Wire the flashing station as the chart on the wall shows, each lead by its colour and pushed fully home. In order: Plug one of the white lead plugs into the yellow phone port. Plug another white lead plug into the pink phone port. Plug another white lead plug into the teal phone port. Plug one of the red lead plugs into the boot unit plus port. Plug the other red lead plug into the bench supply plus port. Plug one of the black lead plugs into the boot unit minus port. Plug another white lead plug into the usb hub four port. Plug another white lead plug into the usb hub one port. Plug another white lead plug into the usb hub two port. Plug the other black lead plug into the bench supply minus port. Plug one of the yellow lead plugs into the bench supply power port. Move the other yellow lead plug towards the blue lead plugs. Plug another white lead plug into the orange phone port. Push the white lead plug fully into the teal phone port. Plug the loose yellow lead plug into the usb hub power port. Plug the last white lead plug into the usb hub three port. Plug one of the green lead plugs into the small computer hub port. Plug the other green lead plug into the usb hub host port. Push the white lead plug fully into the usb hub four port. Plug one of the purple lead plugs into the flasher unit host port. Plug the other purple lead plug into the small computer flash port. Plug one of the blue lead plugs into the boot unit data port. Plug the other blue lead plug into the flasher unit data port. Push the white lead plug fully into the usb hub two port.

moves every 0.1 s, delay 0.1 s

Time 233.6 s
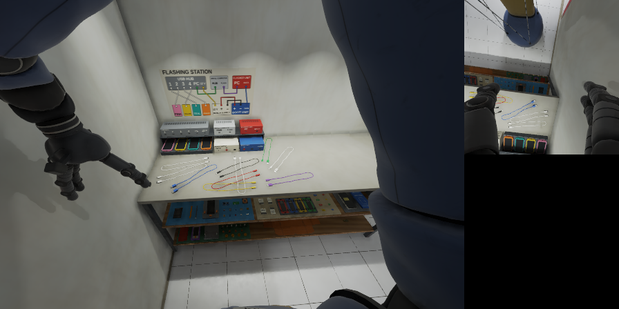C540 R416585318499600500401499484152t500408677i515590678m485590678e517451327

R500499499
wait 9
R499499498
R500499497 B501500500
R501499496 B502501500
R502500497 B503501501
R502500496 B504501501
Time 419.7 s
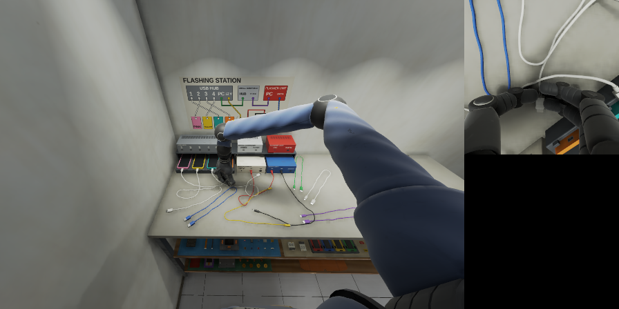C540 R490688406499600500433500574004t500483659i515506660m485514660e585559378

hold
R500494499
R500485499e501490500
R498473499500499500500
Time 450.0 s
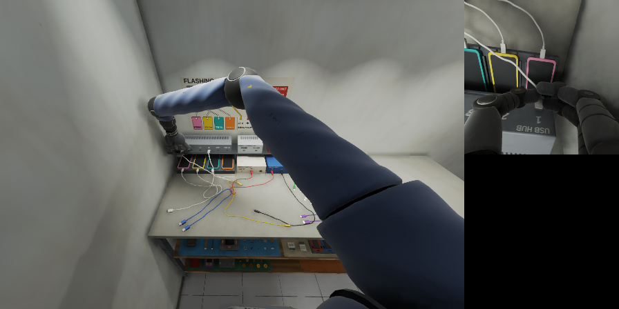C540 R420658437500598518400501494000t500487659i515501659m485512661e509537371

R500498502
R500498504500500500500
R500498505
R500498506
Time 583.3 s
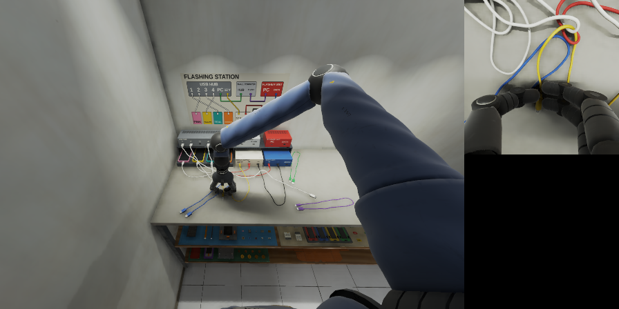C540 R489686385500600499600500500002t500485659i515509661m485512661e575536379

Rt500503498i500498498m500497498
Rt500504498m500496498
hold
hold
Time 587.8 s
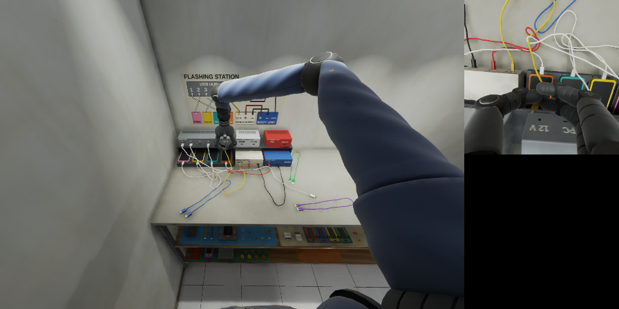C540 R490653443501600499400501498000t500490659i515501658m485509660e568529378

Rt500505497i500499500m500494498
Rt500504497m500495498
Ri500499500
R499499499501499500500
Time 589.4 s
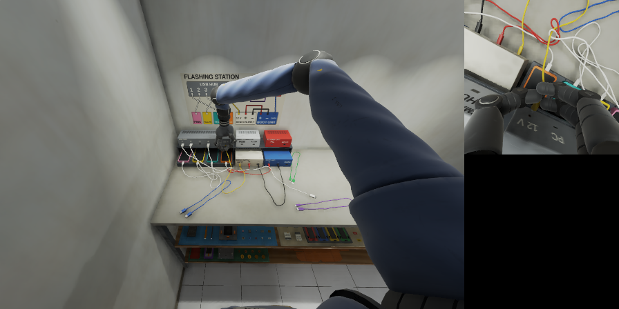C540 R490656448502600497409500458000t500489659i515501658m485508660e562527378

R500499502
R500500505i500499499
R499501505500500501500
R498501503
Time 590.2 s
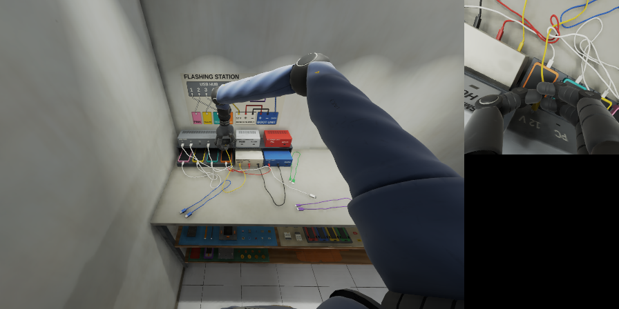C540 R490657450501600497409499458000t500489659i515501659m485508661e560529378

hold
hold
Rt500506496i500498499m500494497
Rt500507495i500497498m500493496
Rt500508495i500496498m500492496
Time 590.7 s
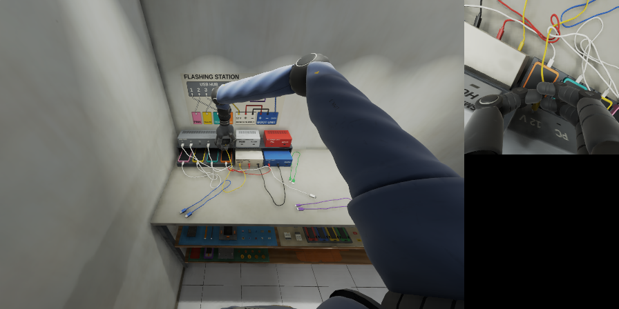C540 R490656451501600497409499458000t500489659i515501659m485509661e560529379

R499498501t500509494i500495497m500491495
R499498503t500510494
R499498504i500495497m500490495
R499498504
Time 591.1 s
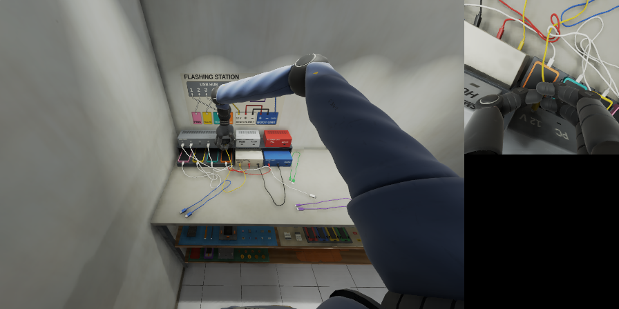C540 R490657451501600497409499458000t500490659i515501658m485509661e559529379

R499498504
R500497506
R500497507
R499497508
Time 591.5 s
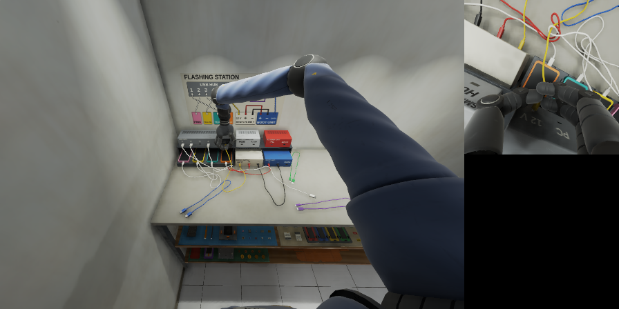C540 R490657452501600497409499458000t500491659i515501658m485509661e559530379

hold
R499498499
hold
hold
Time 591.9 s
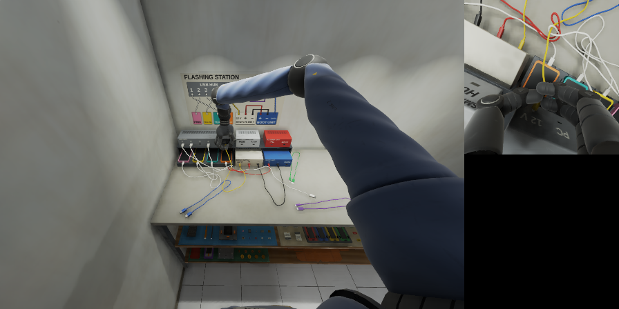C540 R490657452501600497409499458000t500491659i515501658m485509661e559530379

hold
hold
hold
R499497500500506500500
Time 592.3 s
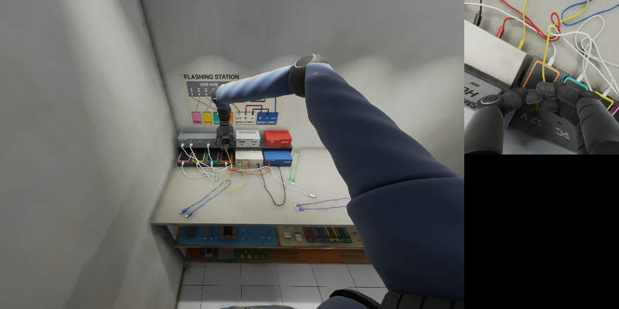C540 R490657452501600497409499458000t500491659i515501658m485509661e559530379

R499496500500513500500
R498497500500516500500
R499497501500515499500
R499498501500509499500
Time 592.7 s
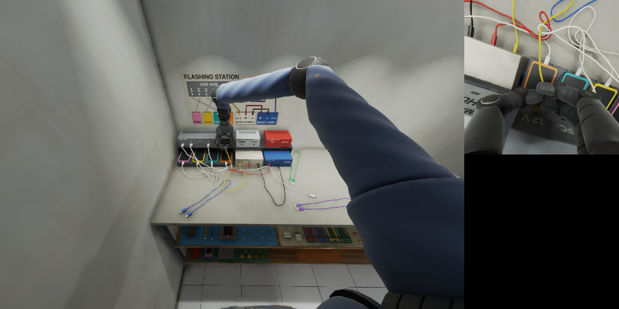C540 R490656452500600497403500475000t500491659i515501658m485510661e560531379

R500498501500504500500
hold
hold
hold
R501498502
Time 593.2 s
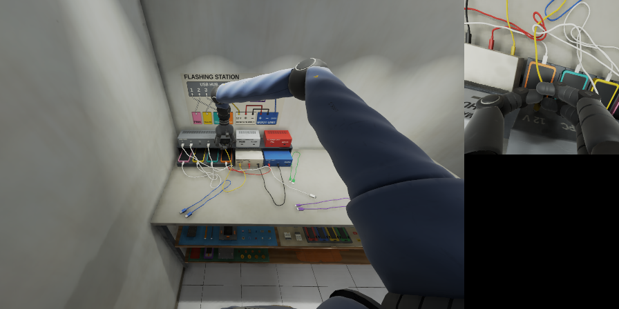C540 R489656452500600497402500481000t500491659i515501658m485510661e560532379

R501498503
R501498505
R501498506
R501498507
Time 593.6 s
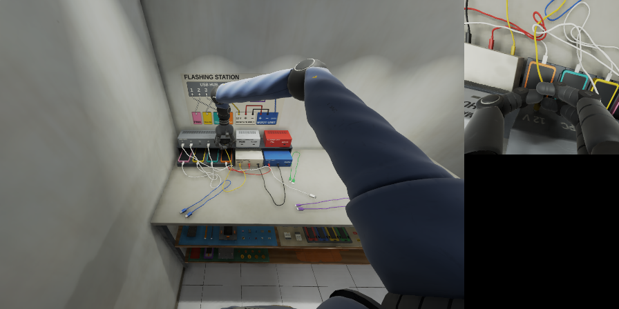C540 R489656452500600496402500481000t500491659i515501658m485510661e560533380

R501498509
R500499499
R501498499
hold
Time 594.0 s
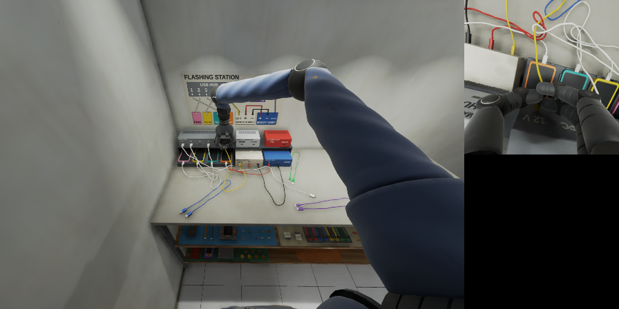C540 R489656452500600497402500481000t500491659i515501658m485510661e560533380

hold
R500498500
hold
R501498500
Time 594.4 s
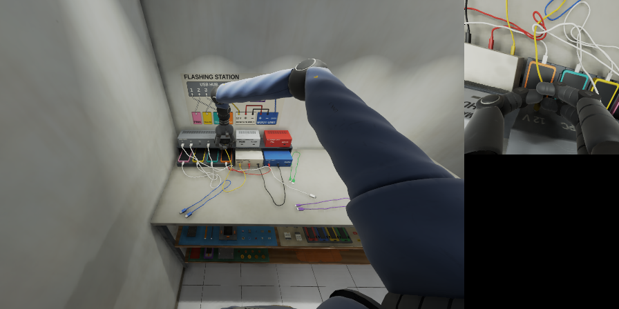C540 R489656452500600497402500481000t500491659i515501658m485510661e560533379

R503498500
hold
R503498501
R503498501
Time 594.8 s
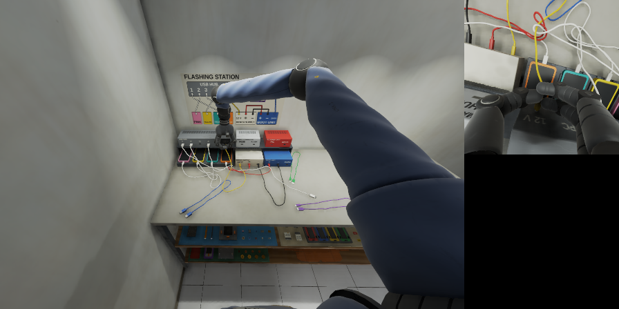C540 R490656452500600497402500480000t500491659i515501658m485510661e561533379

hold
hold
R502499501
R502499501501497500500t500505496i500497499m500491496
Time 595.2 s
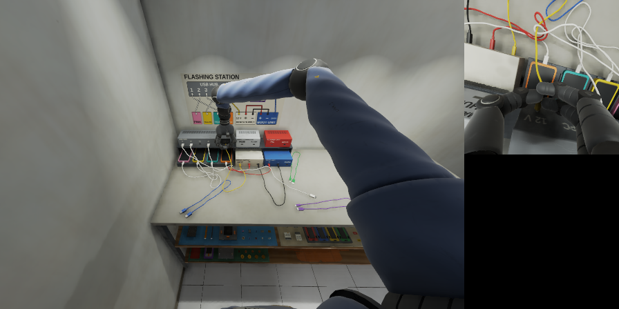C540 R490656452500600497402500480000t500491659i515501658m485510661e561533379

R502499501501492500500t500503497i500499500m500493497
R502498502500492500500
R501498503
R500498505
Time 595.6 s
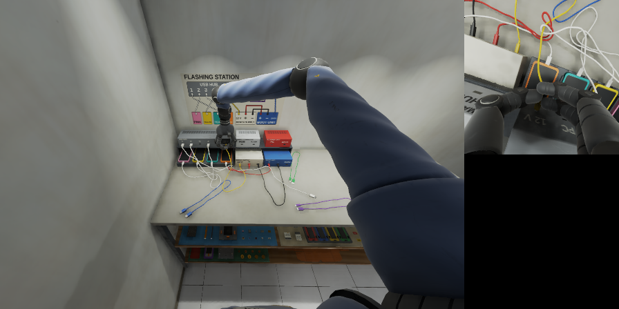C540 R491656452500600497404500471000t500490659i515501659m485510661e561532379

R499498506
R499498507
R500498507
R500498506
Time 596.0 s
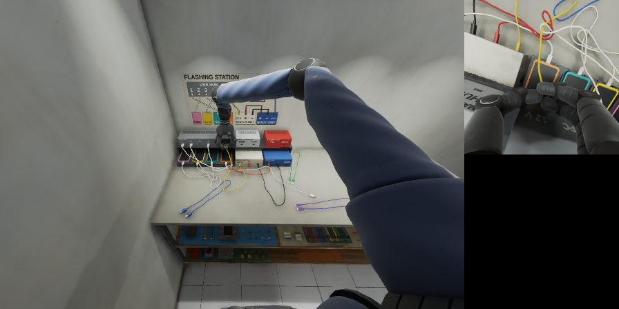C540 R490656454501600497404500471000t500490659i515501659m485510661e559532380

R500498508
R499498509
R499499500500500500500
hold
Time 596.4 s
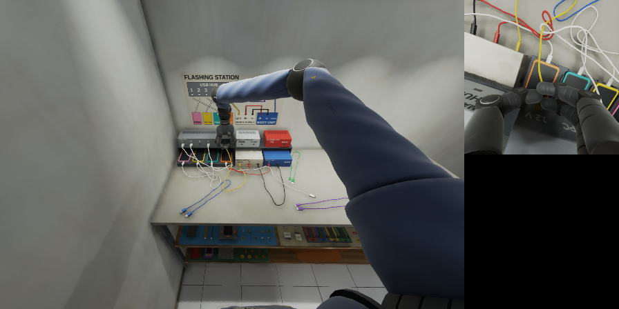C540 R490656454501600497404500471000t500490659i515501659m485510661e559533381

hold
hold
hold
hold
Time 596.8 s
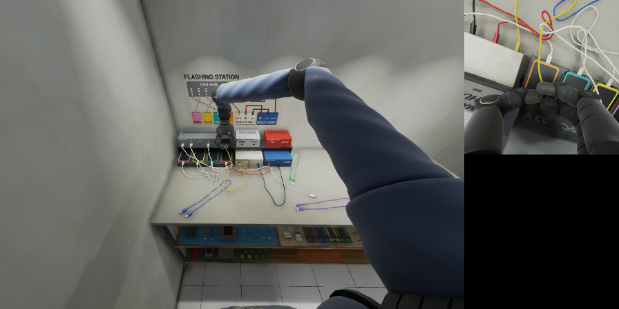C540 R490656453501600497404500471000t500490659i515501659m485510661e560532379

hold
R500498500501500500500
Rt500503498m500495498
R500498500500503500500t500501500i500499500m500498500
R499498499500506500500t500499500i500501500m500501500
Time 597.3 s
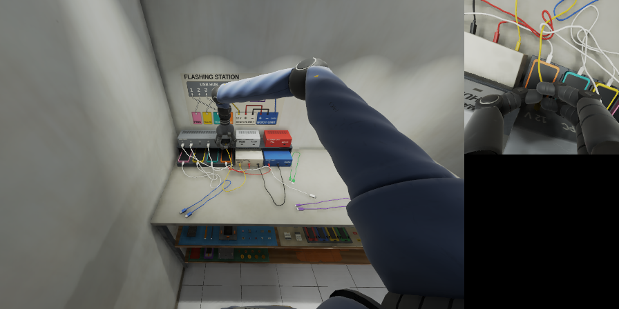C540 R490656453500600497404500471000t500490659i515501659m485510661e560532379

R499499498500507500500t500498500i500502500m500502500
R499499498500506500500t500497500i500504500m500504500
Rt500495500i500505500m500505500
Rt500489501i500515501m500511499
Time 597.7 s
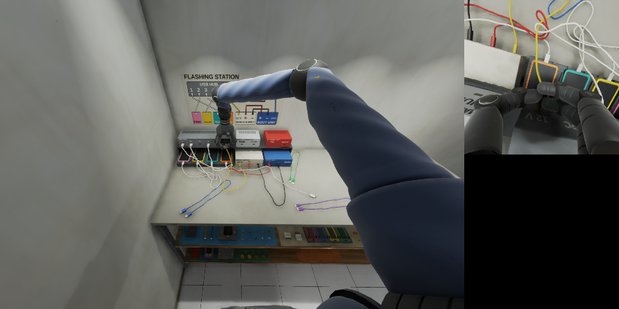C540 R490656453500600497402500480000t500488659i515503659m485512661e561533379

Rt500492499i500514501m500507499
Rt500496499m500503499
Rt500500499
Ri500502500
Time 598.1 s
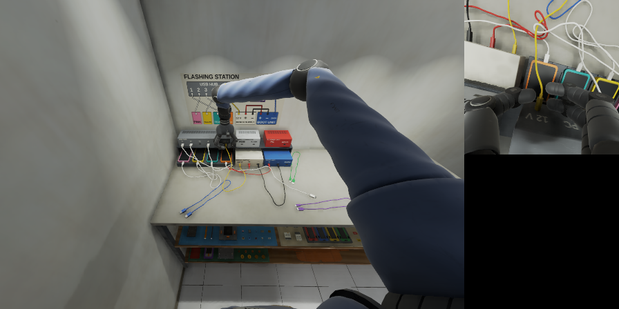C540 R490656453500600497402499480017t500479659i515517660m485520660e561533379

hold
R499499498
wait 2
R500498498
hold
R499492496
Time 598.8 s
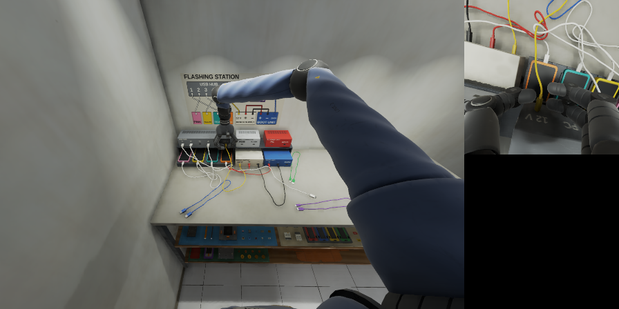C540 R490656452500600497402499480017t500479659i515519660m485519660e561533379

R499481492
R499477481500501499500
R500482464
R502490451e528491496
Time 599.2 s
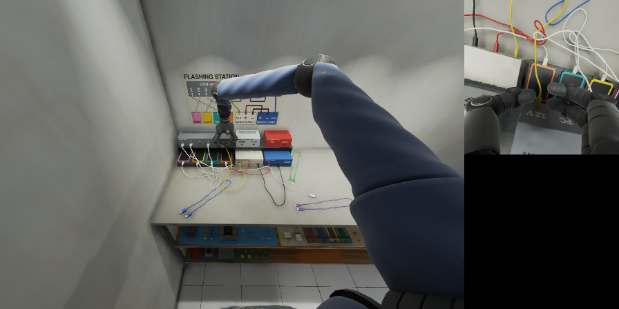C540 R490650448500600497402500481017t500479659i515519660m485519660e565529378

R504498443499502500500e532494495
R512503444499507500500t500493500i500507500m500507500e536502495
R525504451499515500500e546508493
R538505461499522501500e552509490
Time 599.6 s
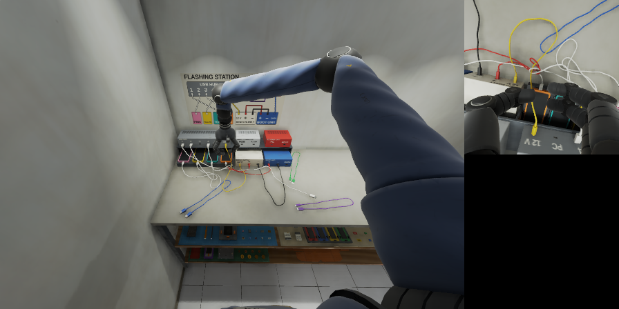C540 R493649426501600498401500486020t500478659i515520660m485521660e581525376

R546506472499527501500
R550506480499530500500
R551507482499531500500
R551507482499530500500e550514481
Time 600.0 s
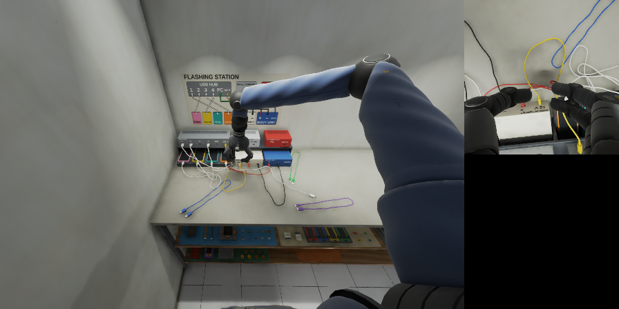C540 R512651413499600499403499525031t500472659i515526660m485526660e604529371

R551506483500530499500e544500479
R551505483500531499500e541494477
R550505483500530500500e545501474
R551505483500530500500e544509473
